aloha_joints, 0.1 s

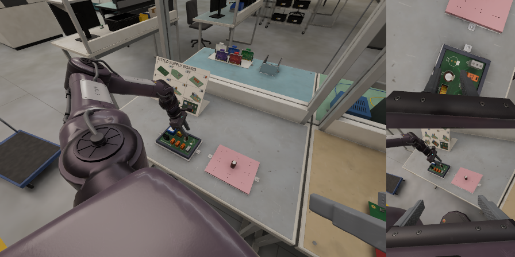R joints 138 62 -85 142 -50 34 -30, 302 -18 532, 21 64 -74, 83 -52 -22, 110. L joints 85 87 -119 81 -41 25 -144, 403 519 96, 24 -32 -91, -80 -60 0, 37. Torso joints 883. Base. Camera 101 64 741, 40 52 -75, 79 -61 0
[1.476, 1.520, -2.086, 1.409, -0.723, 0.435, -2.519, 0.34, 2.412, 1.084, -1.481, 2.486, -0.877, 0.590, -0.527, 1.00, 0.883, 0.000, 0.000, 0.000]

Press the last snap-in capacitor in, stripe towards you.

[1.490, 1.512, -2.050, 1.497, -0.760, 0.375, -2.492, 0.34, 2.411, 1.084, -1.482, 2.484, -0.878, 0.589, -0.530, 1.00, 0.883, 0.000, 0.000, 0.000]
